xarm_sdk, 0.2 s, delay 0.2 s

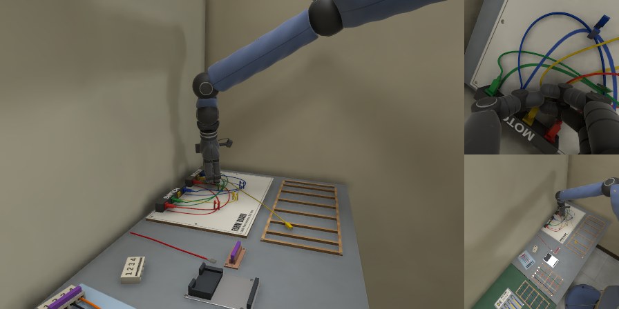R 714 -798 24, -3 -24 -97, -32 92 -22, 0, tips 0 -8 159, 15 7 160, -15 7 160. Base. Camera 538 330 446, 9 -96 -27, -99 -10 4
arm.set_servo_cartesian([714.2, -798.0, 24.1, -167.3, -5.8, -162.1])
arm.set_gripper_position(0)
arm.move_thumb(0.0, -7.7, 158.9)
arm.move_index(15.2, 6.6, 160.1)
arm.move_middle(-15.2, 7.1, 160.0)
base.move(0.0, 0.0, 0.0)

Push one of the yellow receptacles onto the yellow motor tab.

arm.set_servo_cartesian([726.4, -798.5, 24.8, -167.2, -5.7, -162.2])
arm.move_thumb(0.0, -4.5, 156.9)
arm.move_index(15.2, 3.7, 158.6)
arm.move_middle(-15.2, 4.1, 158.9)
base.move(-0.1, 0.0, 0.0)
